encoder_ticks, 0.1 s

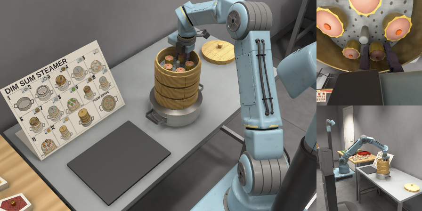R joints 40 40 20 85 -34 68 -124, 569 -266 243, 0 0 -100, 100 0 0, 31. Torso joints 535. Base. Camera -120 596 1085, 49 -51 -70, -72 -70 1
2503,2500,2280,3015,1660,2821,632,31,535,0,0,2048

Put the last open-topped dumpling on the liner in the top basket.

2503,2502,2279,3018,1661,2814,636,31,535,0,0,2048
